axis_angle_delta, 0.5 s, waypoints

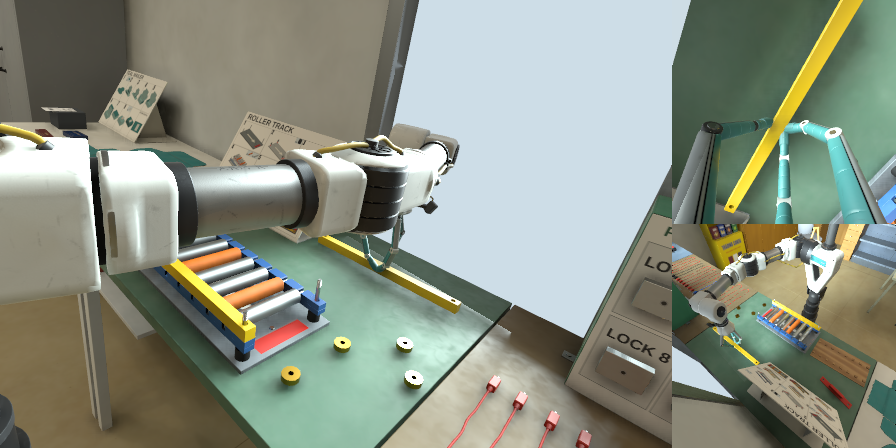R 739 -29 33, 0 0 -100, -99 -15 0, 9, tips 0 -24 198, 4 2 199, -3 2 199. Base. Camera 118 -540 453, 62 68 -38, 77 -62 16

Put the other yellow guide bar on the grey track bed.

position: -8.0 3.3 7.7; gripper: 4.5; thumb: 0.0 3.1 -1.1; index: -3.7 -2.1 -2.3; middle: 3.9 -2.3 -2.6
base: 0.0 0.1 0.0
